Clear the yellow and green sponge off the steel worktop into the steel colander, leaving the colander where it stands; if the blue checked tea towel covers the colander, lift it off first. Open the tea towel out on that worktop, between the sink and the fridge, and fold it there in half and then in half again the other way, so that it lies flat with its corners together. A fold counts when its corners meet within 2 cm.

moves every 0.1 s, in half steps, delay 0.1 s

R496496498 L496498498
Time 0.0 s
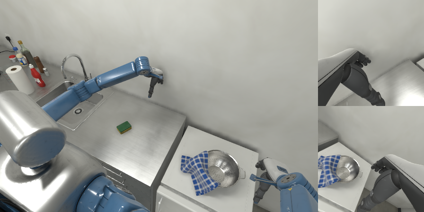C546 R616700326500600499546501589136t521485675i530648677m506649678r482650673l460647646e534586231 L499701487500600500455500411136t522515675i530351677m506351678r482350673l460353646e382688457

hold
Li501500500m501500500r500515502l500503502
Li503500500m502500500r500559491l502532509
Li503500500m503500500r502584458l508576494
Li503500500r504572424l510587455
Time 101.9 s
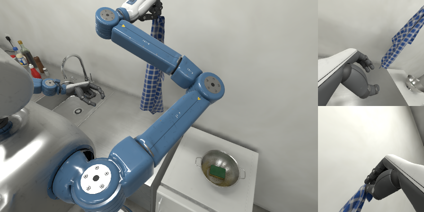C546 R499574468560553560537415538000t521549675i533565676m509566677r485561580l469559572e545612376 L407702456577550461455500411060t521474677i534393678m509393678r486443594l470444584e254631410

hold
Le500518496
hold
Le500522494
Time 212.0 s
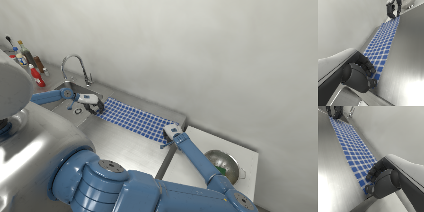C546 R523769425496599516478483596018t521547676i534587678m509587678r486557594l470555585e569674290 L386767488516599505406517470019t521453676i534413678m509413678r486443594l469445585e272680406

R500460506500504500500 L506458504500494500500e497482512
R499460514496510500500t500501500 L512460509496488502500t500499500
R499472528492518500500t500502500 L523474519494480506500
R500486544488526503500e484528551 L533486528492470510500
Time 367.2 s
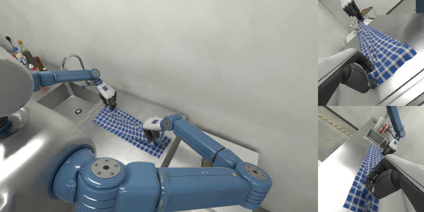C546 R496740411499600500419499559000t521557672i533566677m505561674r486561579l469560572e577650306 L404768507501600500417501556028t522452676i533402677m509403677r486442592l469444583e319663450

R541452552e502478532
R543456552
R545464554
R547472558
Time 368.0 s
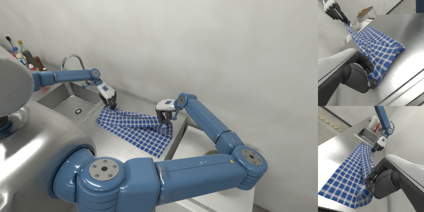C546 R514728435498600500419499558000t521557672i533566677m505561674r486561579l469560572e575646319 L404768507501600500417501556029t522452676i533402678m509403677r486442592l469444583e319663450

R547502558
R545504554
R534504542t500492504i501503501m504510504r500496514l501496513e482506547
R523502529t500495504m504508504e488498535
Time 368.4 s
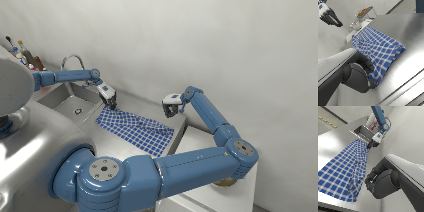C546 R524729448498600500419499559000t521557672i533566677m505561674r486561579l469560572e572648328 L404768507501600500417501556028t522452676i533402677m509403677r486442592l469444583e319663450

R511500514t500496504i500506501m503511504r500498512e491502522
Rt500501502
Rt500504501
Rt500505500
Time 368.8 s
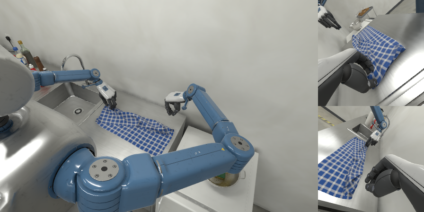C546 R528729452499600500419499559000t521553676i533572678m509572678r486557594l470556585e571648332 L404768507501600500417501556028t522452676i533402677m509403677r486442592l469444583e318663450

Rt500505500
Rt501511496i499495498m500495497r500500498l500500498
Rt502522491i498489496m499489494r500500496l501500496 L500498498
Rt504531485i496484493m499485491r500500496
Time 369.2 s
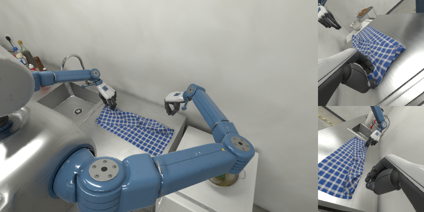C546 R528729452499600500419499559000t522558676i533573678m509573678r486557593l470556585e571648331 L404768507501600500417501556028t522452676i533402677m509403677r486442592l469444583e319663450

Rt504530487r500500496l501501496
Rt503528487i496486494m498487493r500500496l501501496
Rt503527487m496488493r500500496
Ri497487494m497489494l500500498
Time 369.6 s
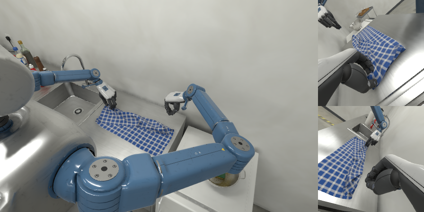C546 R527729452499600500419499559000t522561675i533572677m510571677r486557588l470557579e571648331 L404768508501600500417501556029t522453676i533402677m509403677r486442592l469444583e319663450

R493502486t503518491i498494496m500495496l500500499 L500488496t500503500
R483506469500498500500t501493499i502511501m502513502r500500503l501500502 L500474496t500507501i500500501r500501501l501501501
R471514447500496500500t500475501i503527503m500524503r500500506l501498504 L500460498t500510501
R461520428500494500500t499470502i502524502m500526503 L500452496r500500501
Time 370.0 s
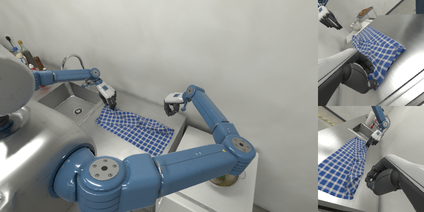C546 R526730450499600500419499558000t522563673i534575677m507572675r486557586l470557578e572648329 L404766507501600500417501556032t522456676i533402678m509403677r486443592l470444584e317662450

R456526416500494500500t499473503i500518500m501523502r499501505l500499503e512508453 L498452490t500505500
R454526412500494502500i498509499r499500503l500500502e512504453 L495456478
R454530412500494502500t500495501i498505499m502506500l500500502e510506453 L488468457500498500500
R452532414500494500500r500500501l500500502 L483482437500496500500
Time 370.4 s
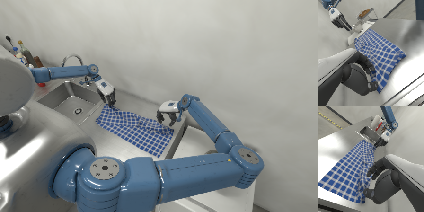C546 R517735434500600501416499555048t521531676i536600679m508602679r486557593l470555583e575649318 L404756505501600500417501556040t521464677i533402678m509403677r486443593l470445584e312657449

R456536422498494500500t500501500i499500499m501499499 L478490425500494500500e445486481
R461542432498496502500i500499500l500501501 L478490421498494498500e445484479
R467548441i500499500m500499500 L478488421498494498500
R471554445t500501500i499499500m500499500 L478490419
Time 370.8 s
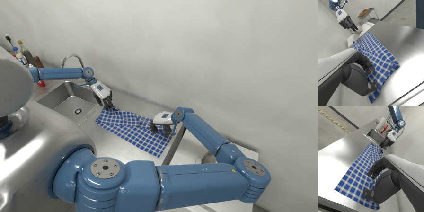C546 R508743417500600501414499552050t521531676i534602678m509602678r486557594l470555585e576651308 L400753491500600501415500553040t521464677i533402678m509403677r486443593l470445584e298653445

R476554451i499499500 L480490421498496500500
R474556453 L480492425498496500500
R478550461 L483492439498496498500
R485538471 L488494457
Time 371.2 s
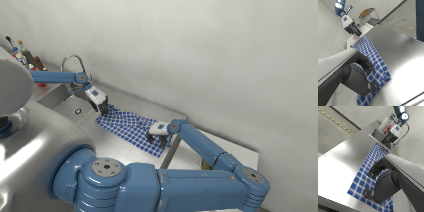C546 R501757405499600500414499552048t521532676i533601678m509601678r486557594l470556585e575657302 L395752473500600501413500550040t521464677i533402678m509403677r486443593l470445584e284649437

R491520482e498504502 L493496474498498500500e496494498
hold
hold
hold
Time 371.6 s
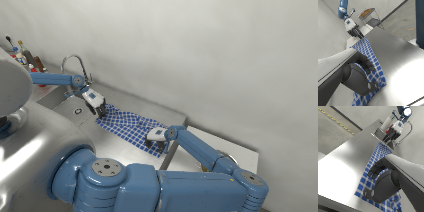C546 R500761402499600500414499552048t521532676i533601678m509601678r486557594l470556585e575657301 L394751469501600501413500548040t521464677i533402678m509403677r486443593l470445584e282648436

hold
hold
hold
L498498496
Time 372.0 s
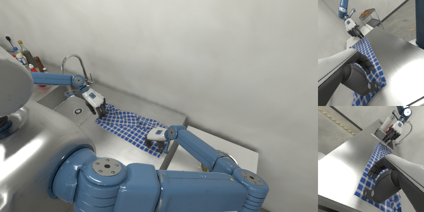C546 R500760402499600500414499552048t521532676i533601678m509601678r486557594l470556585e575657301 L394751469501600500413500549040t521464677i533402678m509403677r486443593l470445584e282648436

hold
hold
R500506498500498500500 L511506487500496500500
R498516498500496500500 L523516475500494500500t500504500i500497500m500496501
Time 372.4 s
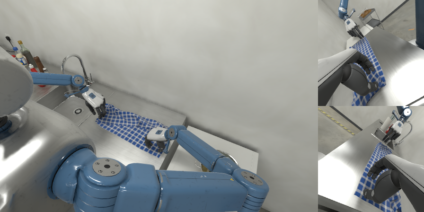C546 R500761403499600500414499551048t521532676i533601678m509601678r486557594l470556585e575657301 L394751469501600500412500548040t521464677i533402678m509403677r486443593l470445584e282648436

R498520498500494500500 L534526462500492500500
R498520498 L540530460500488500500
R498518498 L540530458500488500500
R500516498 L534528460502490498500
